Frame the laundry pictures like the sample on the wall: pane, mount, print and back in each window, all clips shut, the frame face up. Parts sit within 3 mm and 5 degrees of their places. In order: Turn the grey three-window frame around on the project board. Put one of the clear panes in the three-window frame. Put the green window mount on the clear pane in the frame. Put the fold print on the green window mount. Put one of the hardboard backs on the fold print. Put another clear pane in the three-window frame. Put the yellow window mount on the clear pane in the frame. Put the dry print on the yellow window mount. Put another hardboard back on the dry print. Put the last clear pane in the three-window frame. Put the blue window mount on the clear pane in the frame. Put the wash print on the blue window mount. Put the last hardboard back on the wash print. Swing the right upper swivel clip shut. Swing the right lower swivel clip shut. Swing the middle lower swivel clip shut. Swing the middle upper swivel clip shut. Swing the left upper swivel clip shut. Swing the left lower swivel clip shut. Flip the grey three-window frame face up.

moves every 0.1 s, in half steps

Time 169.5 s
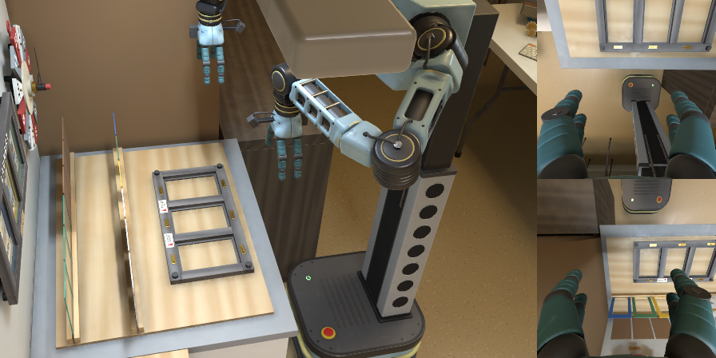C541 R473724617500600500523500403112t519434631i519566631m481566631r481434631e511679683 L522736539500600500476500597112t519566631i519434631m481434631r481566631e573689483

R502498501 L502500501
L503500503503498500500
L503500513508494499500
R503500500 L501498527521486497500
L500494547538474495500
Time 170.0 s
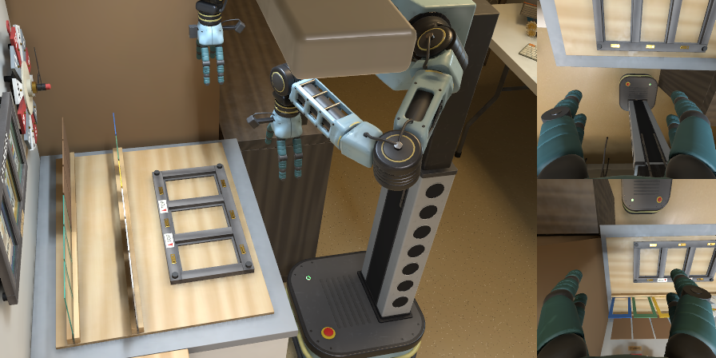C541 R473724617500600500523500403112t519434631i519566631m481566631r481434631e510679683 L522736541501600505473496596112t519566631i519434631m481434631r481566631e573689483

L497484566556460492500e518502494
L489468582574446486500e525502492
L474442590590430479500e529502490
L452410588605412471500e536508491
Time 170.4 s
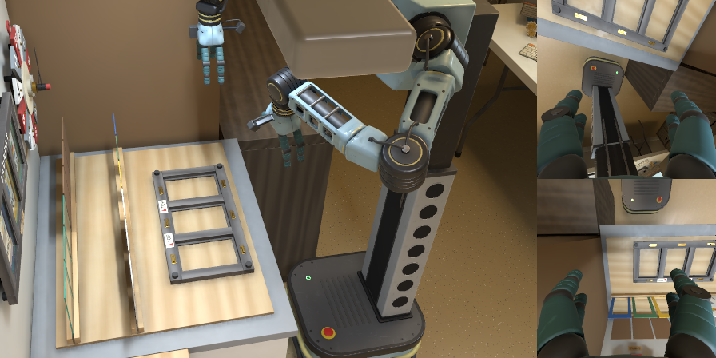C541 R473724617500600500524500403112t519434631i519566631m481566631r481434631e511679683 L520733553502593536451469582112t519566631i519434631m481434631r481566631e577690482

L424374569617396463500e542506488
L392340530631382453500e547504487
L363316477644374443500e549502489
L353306426656374432500e548506493
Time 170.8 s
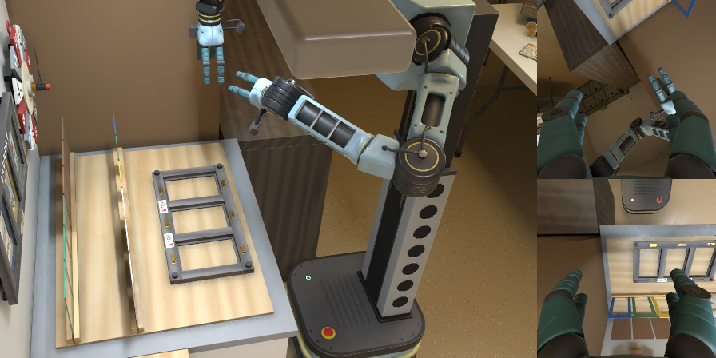C541 R473724617500600500524500403112t519434631i519566631m481566631r481434631e510680683 L503706564475543587409458494112t519566631i519434631m481434631r481566631e584690480

L366316398664386423500e545514499
L392348383671402417500e540524505
L413398370674416411500
L429462357673422402500
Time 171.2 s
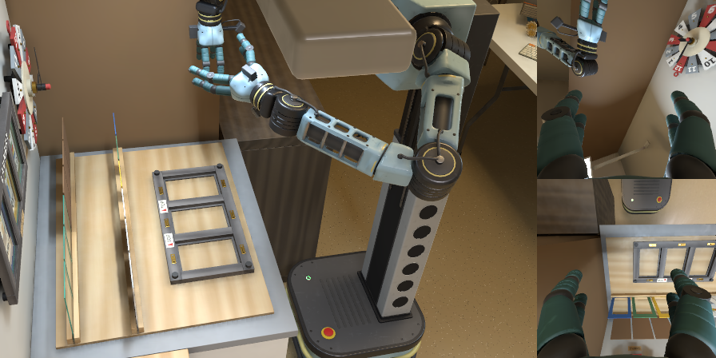C541 R473724616500600500524500403112t519434631i519566631m481566631r481434631e511679683 L481677545428487568433542438112t519566631i519434631m481434631r481566631e591692479

L444524354660426399500e531536516
L460568373625426409500e517534517
L478590401584428422500
L498594428549434432500
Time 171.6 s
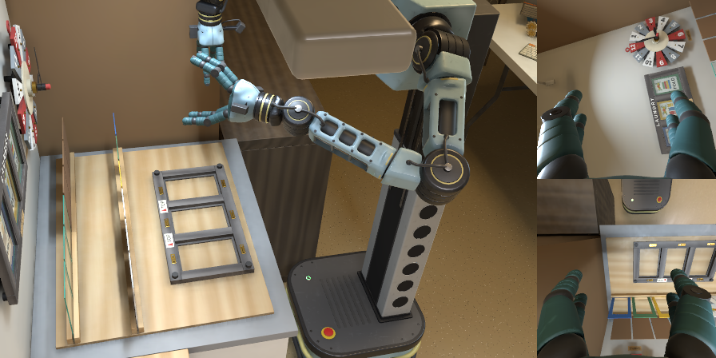C541 R473724616500600500524500403112t519434631i519566631m481566631r481434631e510679683 L472684522402499521495598482112t519566631i519434631m481434631r481566631e595697481

L515592448531442435500
L532586462522450440500e484520513
L544580472516458443500e484518513
L549570479512464448500e484518513
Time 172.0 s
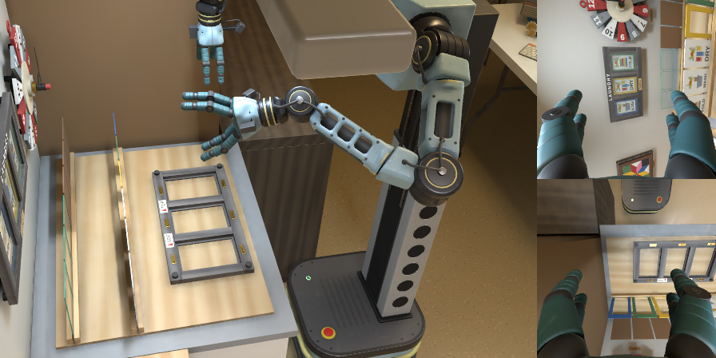C541 R473724617500600500524500403112t519434631i519566631m481566631r481434631e510679683 L475700513406533493533594501112t519566631i519434631m481434631r481566631e594700483

L548558486509472455500e485512511
L543544492507478464500e485510508
L535532498505484473500
L524520499503490481500
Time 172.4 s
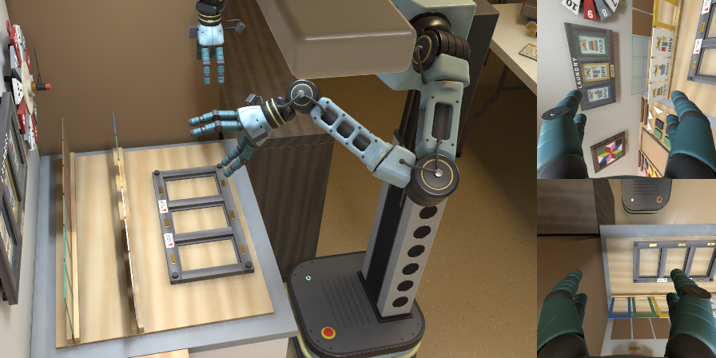C541 R473724617500600500524500403112t519434631i519566631m481566631r481434631e510679683 L483710510418554483553584512112t519566631i519434631m481434631r481566631e592702484

hold
hold
L504500501
hold
hold
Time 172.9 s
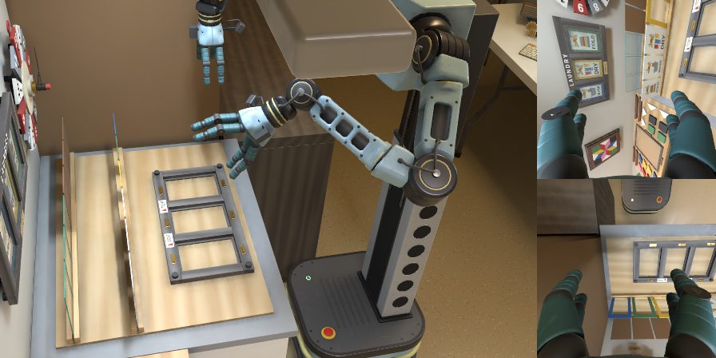C541 R473724616500600500524500403112t519434631i519566631m481566631r481434631e510679683 L484711510420557481556582513112t519566631i519434631m481434631r481566631e592702484

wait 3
L504498501
hold
hold
L503498503
hold
hold
R503498500
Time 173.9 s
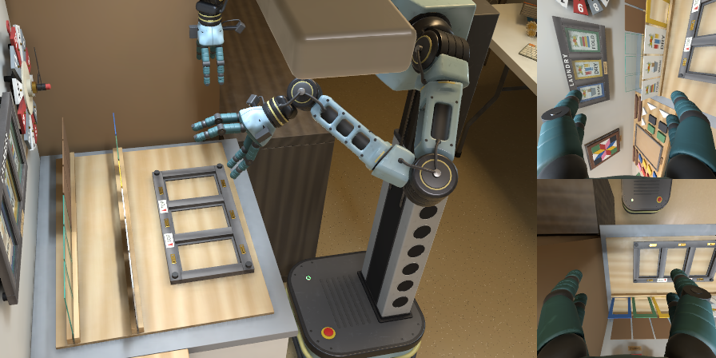C541 R473724616500600500524500403112t519434631i519566631m481566631r481434631e510679683 L484711510420557481556582513112t519566631i519434631m481434631r481566631e592702484

R508500491494494498500
R516504472485484496500
R531508445471470491500
R545508418456458490500e502518494
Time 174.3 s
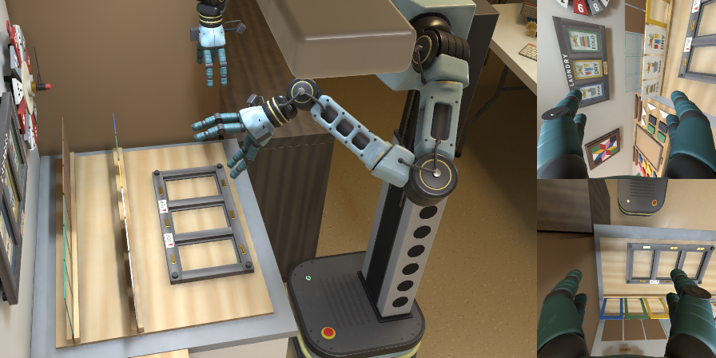C541 R475725612503600493531492405112t519434631i519566631m481566631r481434631e511681682 L484711510420557481556582513112t519566631i519434631m481434631r481566631e592702484

R560500391441446487500e505522494
R573486369424438488500e506528492
R583464351406434491500e509536492
R590436343389438499500e514544493
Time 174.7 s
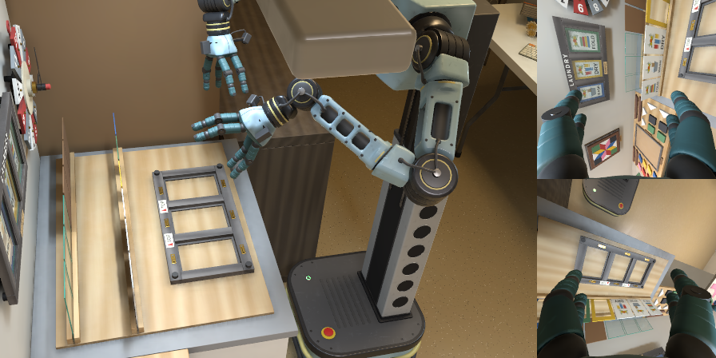C541 R484724593515592463555461426112t519434631i519566631m481566631r481434631e511685681 L484711510420557481556582513112t519566631i519434631m481434631r481566631e592702484

R584402343376448505500e518550491
R567370355365466512500e521554491
R537346375360488521500e526558491
R497334404362518525500e530562492
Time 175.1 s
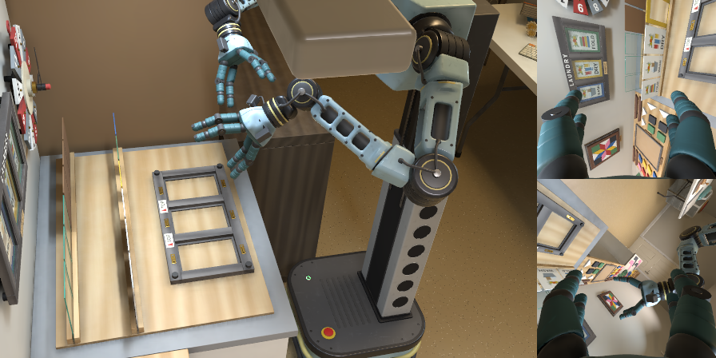C541 R498703563530540413573432494112t519434631i519566631m481566631r481434631e514693679 L484711510420557481556582513112t519566631i519434631m481434631r481566631e592702484

R451338441373548527500e536564491
R405366480395578522500e542568491
R372414513426600517500e545566490
R374472525464606509500e536552491
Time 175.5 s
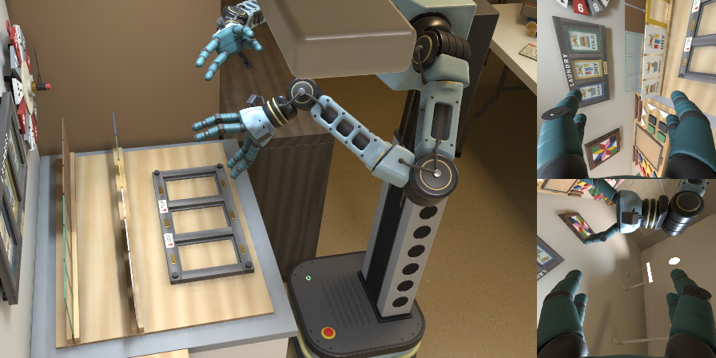C541 R484677555494480402584447505112t519434631i519566631m481566631r481434631e520703678 L484711510420557481556582513112t519566631i519434631m481434631r481566631e592702484

R398524522499602502500e523536485
R422564505526592493500e511526468
R442584498540584489500e504524449
R460594498548578486500e501522436
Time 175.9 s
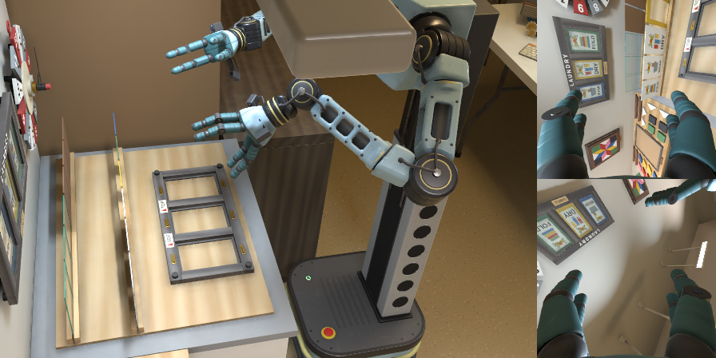C541 R467684558443486419574448457112t519434631i519566631m481566631r481434631e523708673 L484711510420557481556582513112t519566631i519434631m481434631r481566631e592702484

R481598507554570482500e501520433
R499598520559562479500e501516436
R515594538561552470500e507516445
R529588553564542465500e512516455
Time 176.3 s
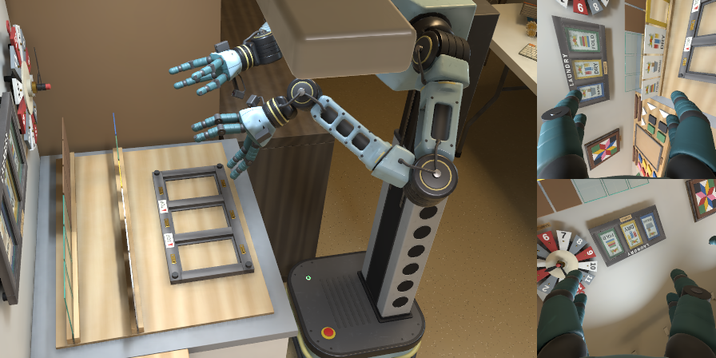C541 R464702561417516447545462419112t519434631i519566631m481566631r481434631e523711663 L484711510420558481556582513112t519566631i519434631m481434631r481566631e592702484

R541582560562530460500e515516463
R548574558557520459500e513516469
R553564552553512461500e512514473
R551552545545508468500e509510476
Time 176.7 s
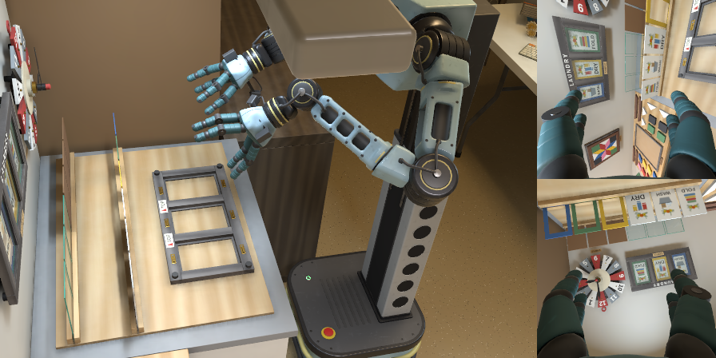C541 R472716571418550470526485405112t519434631i519566631m481566631r481434631e526714659 L485711510420557481556582513112t519566631i519434631m481434631r481566631e592702484

R546538536536504473500e508506481
R535526527527502481500e506504484
R521514518517500486500
hold
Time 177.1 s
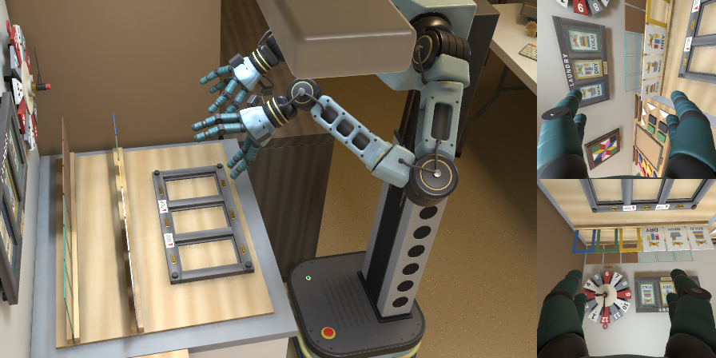C541 R478722575426564481523499403112t519434631i519566631m481566631r481434631e527715656 L485711510420557481556582513112t519566631i519434631m481434631r481566631e592702484

R505502507
hold
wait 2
R502498501
hold
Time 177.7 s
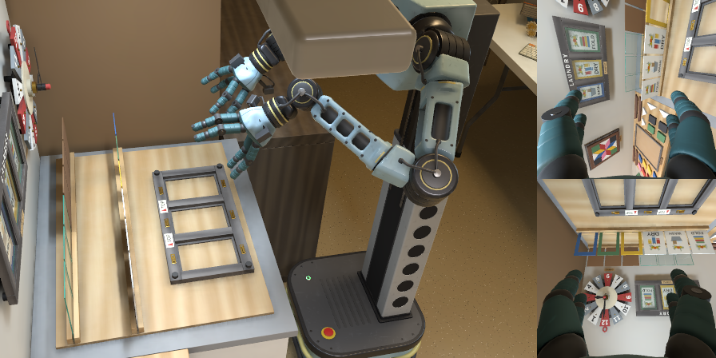C541 R479722576427566482524500403112t519434631i519566631m481566631r481434631e527715656 L485711510420557481556582513112t519566631i519434631m481434631r481566631e592702484

B504502500
B513507501
B526514501
B537520502
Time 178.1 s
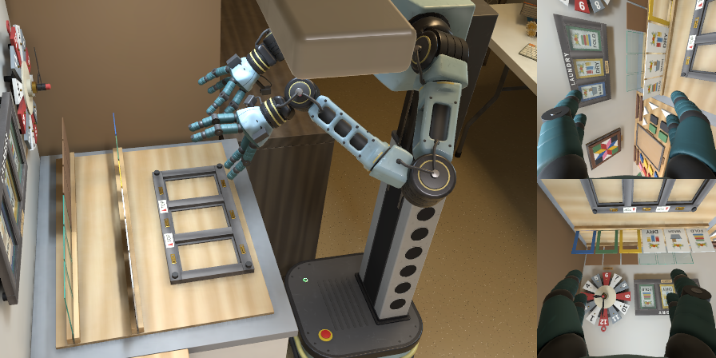C541 R476721573427565482524499403112t519434631i519566631m481566631r481434631e522715652 L482710507420557481556582513112t519566631i519434631m481434631r481566631e588702481

B545524502
B547525503
B545524503
B538521502
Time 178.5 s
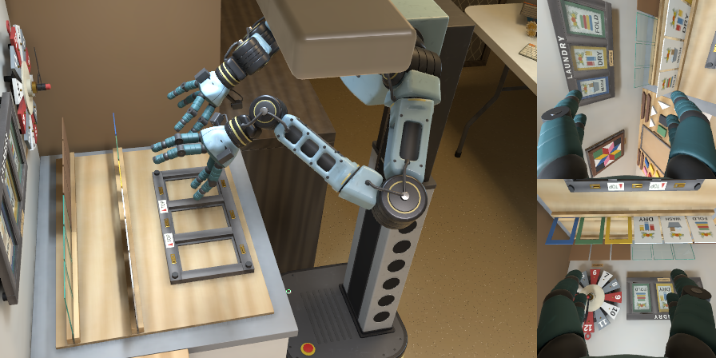C541 R458723556427566482524500403112t519434631i519566631m481566631r481434631e506715637 L464712490421558480556582514112t519566631i519434631m481434631r481566631e573702467

B528515501
B515508501
hold
hold
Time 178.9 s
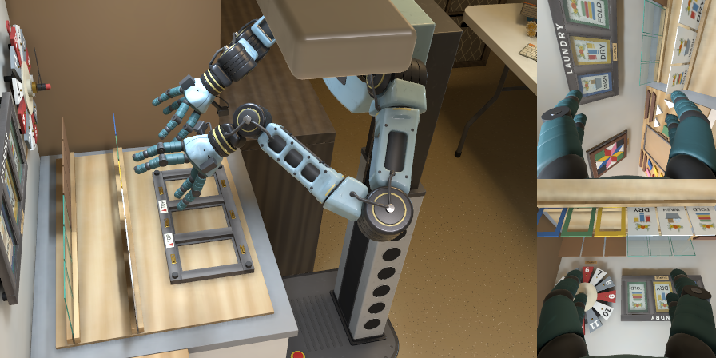C541 R452722550427566481525500403112t519434631i519566631m481566631r481434631e500716631 L459711484421558480556582514112t519566631i519434631m481434631r481566631e567702460

hold
hold
hold
hold
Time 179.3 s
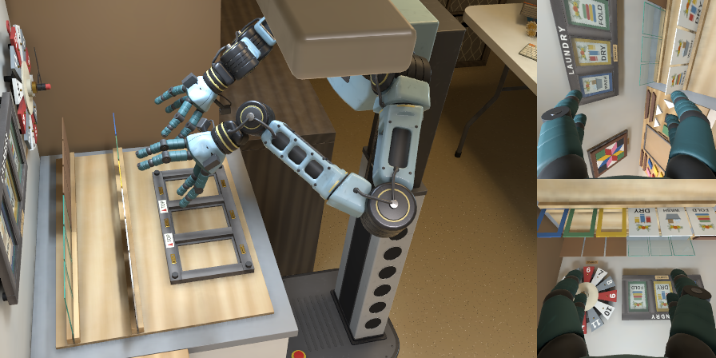C541 R453722551427566481525500403112t519434631i519566631m481566631r481434631e500715631 L459711485421557480556582514112t519566631i519434631m481434631r481566631e567702461

hold
hold
hold
R502502504 L502502504
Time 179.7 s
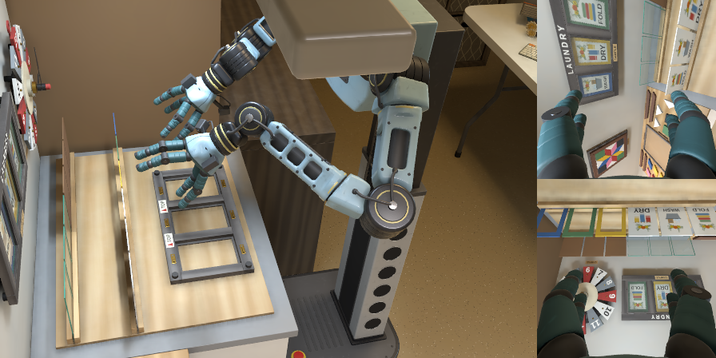C541 R453722551427566481525500403112t519434631i519566631m481566631r481434631e500715631 L459711485421557480556582514112t519566631i519434631m481434631r481566631e567702460

R500512503e498512499 L500512503e497514500
R500526500e498526499 L499526502e497528500
R502540501e498542499 L502540501e497542500
R502552501e500550500 L502552501e502552501
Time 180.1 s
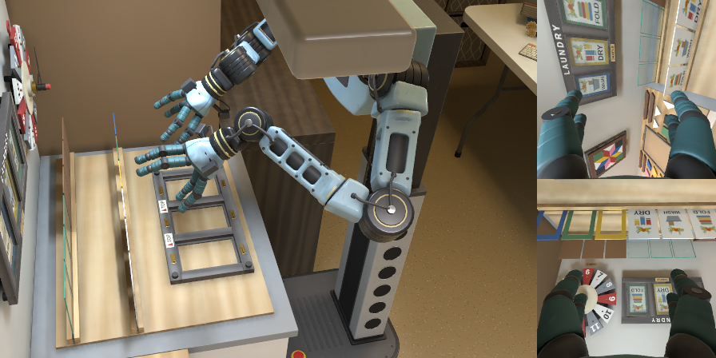C541 R453725550427566481525500403112t519434631i519566631m481566631r481434631e500719631 L459714485421557480556582514112t519566631i519434631m481434631r481566631e567705461

R502562504e503556503 L503560503e503556503
R502562504e503556503 L503560503e503556503
R503558503e502554501 L503556503e500554503
R502550501e498552499 L500550503e497552500
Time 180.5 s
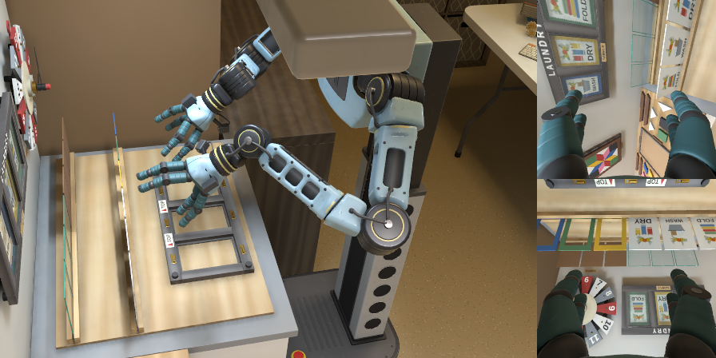C541 R453737551427566481525500403112t519434631i519566631m481566631r481434631e500729632 L459725485421557480556582514112t519566631i519434631m481434631r481566631e568715461

R502552501e500552500 L500552503e497554500
R502548501e498552499 L500548503e497552500
R503550503e500552500 L503548503e499554502
R503550503e500552500 L503548503e499552502
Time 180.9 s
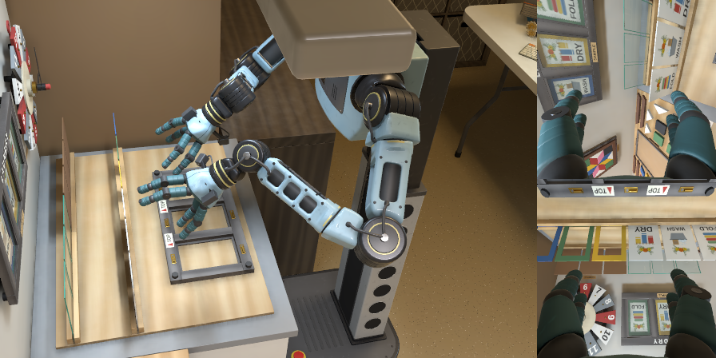C541 R453745550427566481525500403112t519434631i519566631m481566631r481434631e500737631 L459734485421557480556582514112t519566631i519434631m481434631r481566631e567724461

R502550504e500552500 L503550503e499552502
R500552503e500552500 L502550501e499552502
R500550503e500550500 L502550501e497552500
R502548501e498550499 L500548503e497552500
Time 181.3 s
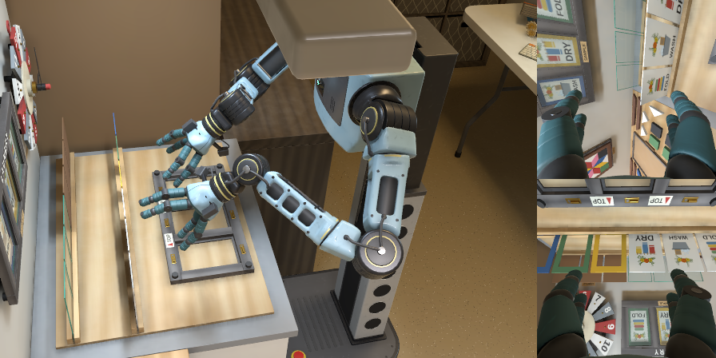C541 R453755550427566481525500403112t519434631i519566631m481566631r481434631e500746632 L459743485421557480556582514112t519566631i519434631m481434631r481566631e568733461

R502548501e498550499 L502548504e497552500
R502546501e498550499 L502544504e497552500
R502538504e495548496 L503536503e496548499
R502522504e495534496 L502522501e494534498
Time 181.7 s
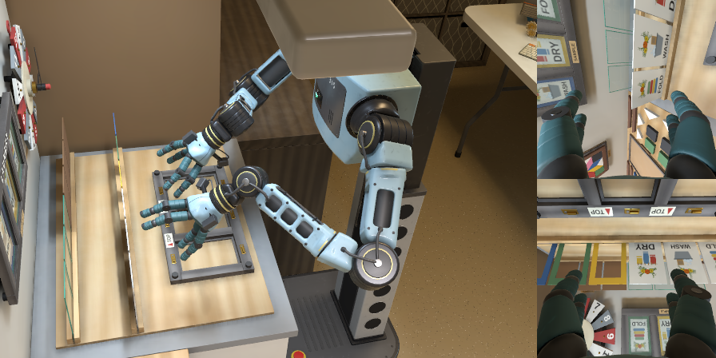C541 R453763550427566481525500403112t519434631i519566631m481566631r481434631e500755631 L459751485421557480556582514112t519566631i519434631m481434631r481566631e567741461

L502510501
R502500501
R502500501
hold
hold
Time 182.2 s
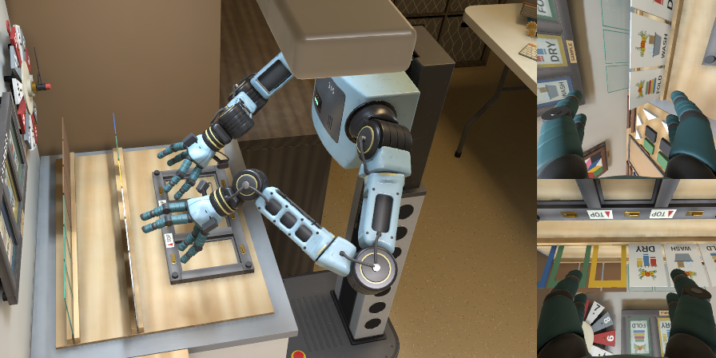C541 R453764550427566481525500403112t519434631i519566631m481566631r481434631e500757631 L459753485421557480556582514112t519566631i519434631m481434631r481566631e567744460

hold
R506504499500500497500t500512500i500488500m500488500r500512500 L493498496500500497500t500488500i500512500m500512500r500488500
R514508496501500493500 L482498490501500493500
R521516491502500488500t500511500i500489500m500489500r500511500 L467496483503500490500t500489500i500511500m500511500r500489500
R526520488504500485500t500511499i500490499m500490499r500510499 L457494480504500485500t500489499i500510499m500510499r500490499
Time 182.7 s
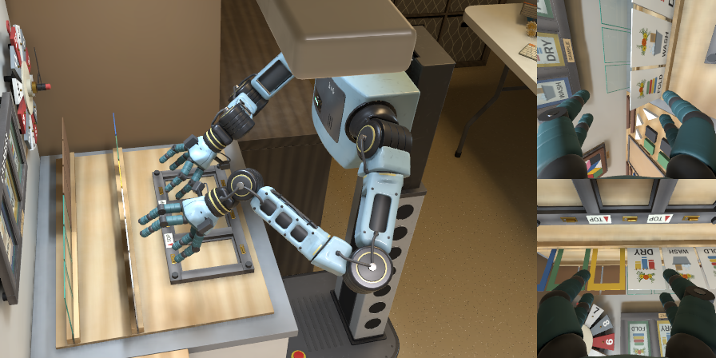C541 R454765550429568482525499403093t519446631i519555632m481555632r481445632e500758630 L457753483423560480559580514093t519554631i519445631m481445631r481555631e564744461

R531526484505500481500t500511500i500489500m500489500r500511500 L448494475506500484500t500489500i500511500m500511500r500489500
R538528482507500480500t500511500i500489500m500489500r500511500 L439496473504500483500t500489500i500511500m500511500r500489500
R539530481506500477500t500511500i500489500m500489500r500512500 L436502470504500485500t500488500i500512500m500512500r500488500
R542532481508500475500t500505500i500490500m500490500r500510500 L434504473503500487500t500488500i500511500m500511500r500489500
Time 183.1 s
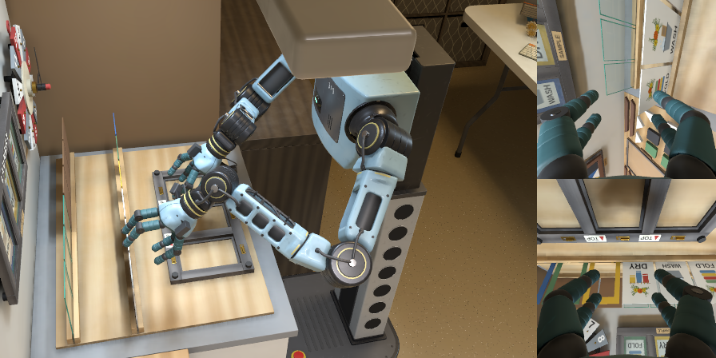C541 R460770546438577484525500403067t519459631i519543631m481543631r481457631e502759625 L446753478429568482566573517067t519540631i519457631m481457631r481543631e552743464

R541532479506500474500t500505500i500496500m500496500r500504500 L435510475502500491500t500488500i500511500m500511500r500489500
R542532481505500475500t500501500 L437514479t500488500i500512500m500512500r500488500
R541532479505500475500t500505499i500495499m500495499r500506499 L439520480t500495500i500512500m500512500r500488500
R539532481506500477500t500501500i500500499m500500499r500500499 L439524483t500495500i500507500m500505500r500493500
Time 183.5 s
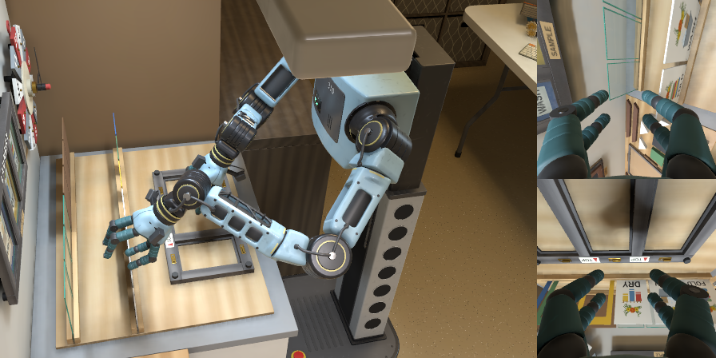C541 R467776542450585487524500403057t519464631i519538631m481538631r481463631e504760619 L435755474432572484570570517040t519527631i519471631m481471631r481529631e543742468

R537532481506500477500t500504499i500494499m500494499r500506499 L439526486497500503500t500496500i500506500m500506500r500494500
R531534484506500477500t500499500i500500501m500500501r500499500 L441528487498500506500t500497499i500504499m500504499r500496499
R525534489506500477500i500500501m500500501 L441526487t500494498i500510497m500510497r500490497
R519532493505500478500 L439526486498498506500t500499500i500502500m500502500r500498500
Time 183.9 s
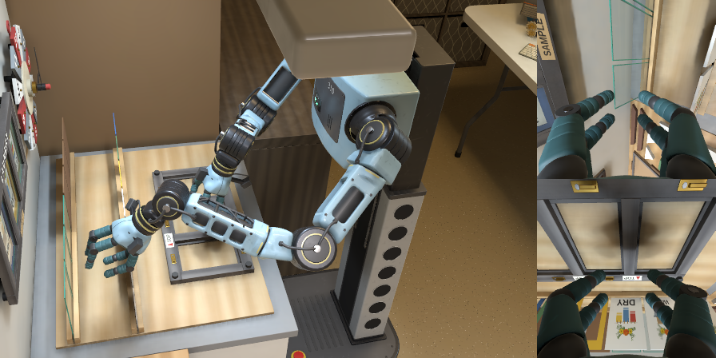C541 R472782539461591490524500403053t519466631i519535631m481535631r481465631e507760614 L425760472431571483569571517031t519523631i519476631m481476631r481524631e536741473

R512532495505500478500i500501500m500501500 L439528486498498506500
R508532496505500478500 L440528484498500506500t500502501i500497501r500503501
R503534500505500478500 L445526485498500506500
R502534501504500480500 L449526486498500506500
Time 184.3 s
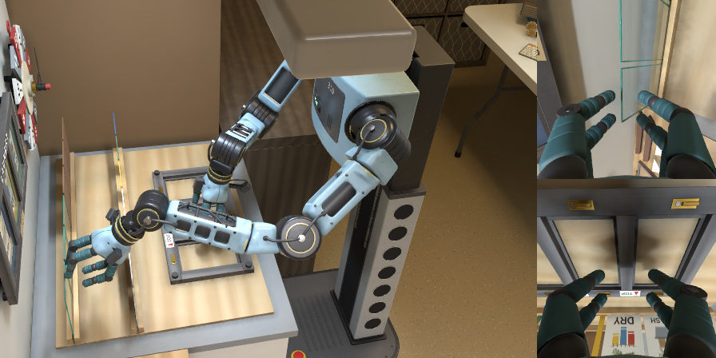C541 R475788538475597494524501403055t519464631i519536631m481536631r481464631e508760611 L413765468429569483567573517029t519523631i519477631m481477631r481523631e528739478

R500530503504500483500 L462530492
R502526501503500484500 L475530495
R500520503502500488500 L488528498
R502514501502500491500 L497522500
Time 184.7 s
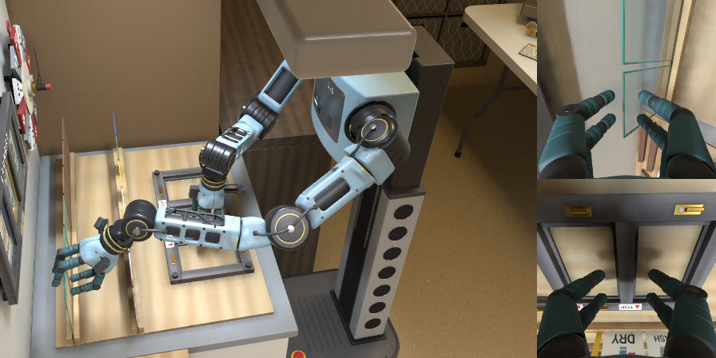C541 R475793538484599496524500403055t519464631i519536631m481536631r481464631e508759610 L407770467428567482565574516030t519523631i519477631m481477631r481523631e524737483

hold
L503506503
hold
hold
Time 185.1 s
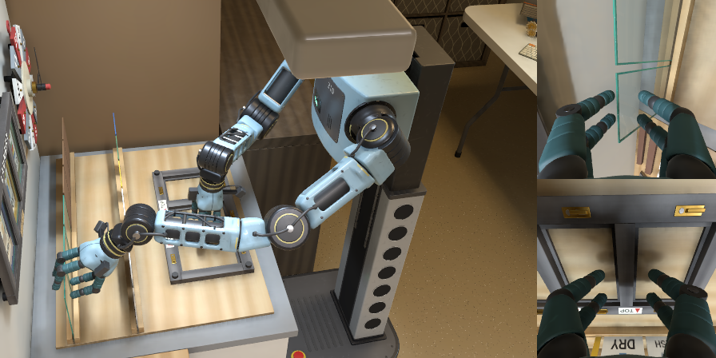C541 R475794538486599497524500403055t519464631i519536631m481536631r481464631e508759609 L407772467428567482565574516030t519523631i519477631m481477631r481523631e524738483

hold
hold
hold
R502500504 L502496504
R502498504
hold
R502498504
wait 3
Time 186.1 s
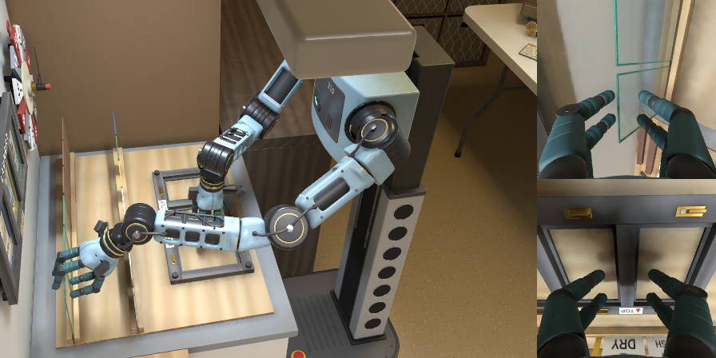C541 R475794538486599497524500403055t519464631i519536631m481536631r481464631e508759610 L407772467428567482565574516030t519523631i519477631m481477631r481523631e523738483

R500514503502500491500t500505501i500495500m500495500r500505501
R499530502503500484500
R499542502505500478500t500505500i500495500m500495500r500505500
R499542502504500480500t500506500i500495500m500495500r500505500
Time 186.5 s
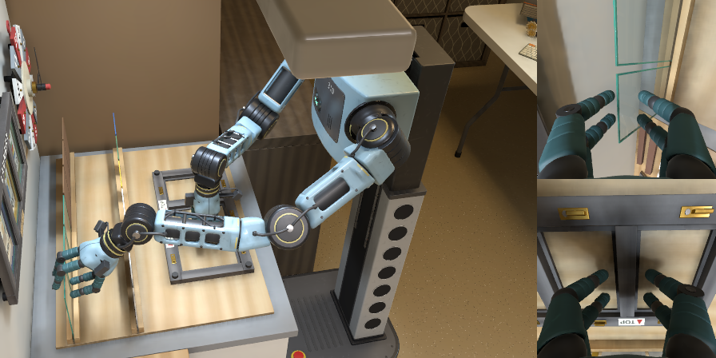C541 R475799538495600499524500403046t519470631i519532631m481532631r481469631e508759608 L407772467428567482565574516030t519523631i519477631m481477631r481523631e523738483

R500530503503500487500t500506500i500495500m500495500r500506500
R502516501501500493500t500505500i500495500m500495500
Rt500506500i500494500m500494500r500506500
Rt500506500i500494500m500494500r500506500
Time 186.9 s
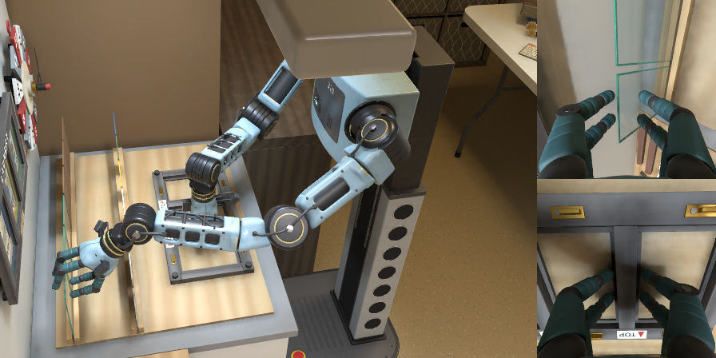C541 R475803538500600500524500403032t519477631i519526631m481526631r481475631e508758607 L407772467428567482565574516030t519523631i519477631m481477631r481523631e523738483

Rt500506500i500494500m500494500r500506500
Rt500506500i500494500m500494500r500506500
Rt500506500i500494500m500494500r500506500
Rt500501500i500494500m500494500r500506500
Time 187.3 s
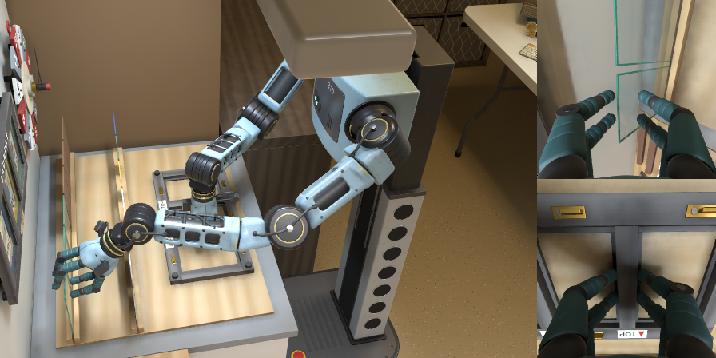C541 R475802538500600500524500403023t519481632i519521632m481521632r481481632e508758607 L407772467428567482565574516030t519523631i519477631m481477631r481523631e523738483

Rt500500499i500499499m500499499r500503499
R502500504t500512495i500483493m500483493r500516493 Lt500495500i500505500m500506500r500495500
R500490503t500523490i500469485m500469485r500530485
R503478503500502500500t500529485i500460475m500460475r500539475 L502500504t500495500i500505500m500506500r500495500
R512474502500516500500r500538476 Lt500495500i500505500m500506500r500495500
